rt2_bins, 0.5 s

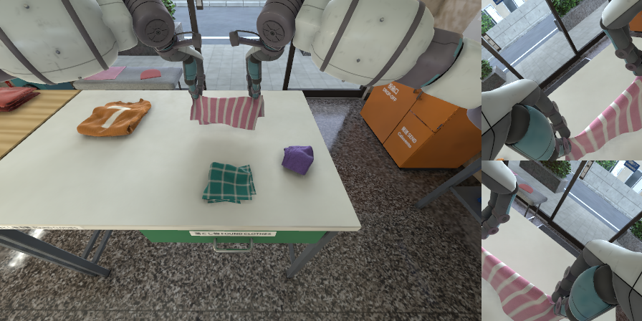R 829 -44 965, 0 0 -100, 99 14 0, 0, tips 20 48 154, 30 61 154, 7 62 155. L 828 151 963, -1 1 -100, -98 18 1, 0, tips 23 -48 153, 30 -67 152, 6 -61 149. Base. Head 0 48. Camera 245 0 1271, 67 0 -74, 0 -100 0

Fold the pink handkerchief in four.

0 103 128 129 128 131 131 254 128 128 128 128 128 128 128 128 128 103 129 130 127 132 128 255 128 128 128 128 128 128 128 128 128 128 128 128 128 128
